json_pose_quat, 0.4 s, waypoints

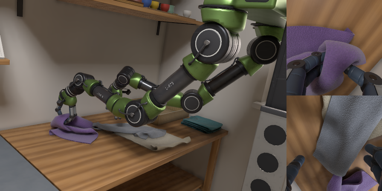R 691 48 102, 8 0 -100, -97 24 -8, 112, tips 0 -66 146, 12 64 147, -12 64 147. L 760 294 73, 14 0 -99, 91 40 13, 5, tips 0 10 142, 12 -12 145, -12 -13 145. Base. Camera -286 962 533, 63 -74 -23, -73 -67 13
{"right": {"position": [0.691, 0.048, 0.102], "rotation": [0.033, -0.617, 0.786, -0.027], "gripper": 0.112, "thumb": [0.000, -0.066, 0.146], "index": [0.012, 0.064, 0.147], "middle": [-0.012, 0.064, 0.147]}, "left": {"position": [0.760, 0.294, 0.073], "rotation": [0.059, 0.545, 0.836, 0.038], "gripper": 0.005, "thumb": [0.000, 0.010, 0.142], "index": [0.012, -0.012, 0.145], "middle": [-0.012, -0.013, 0.145]}, "base": [0.000, 0.000, 0.000]}

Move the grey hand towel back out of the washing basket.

{"right": {"gripper": 0.113}, "left": {"position": [0.760, 0.274, 0.073], "rotation": [0.059, 0.544, 0.836, 0.037], "gripper": 0.000, "thumb": [0.000, -0.008, 0.133], "index": [0.012, 0.003, 0.138], "middle": [-0.012, 0.003, 0.138]}, "base": [0.001, 0.017, 0.001]}
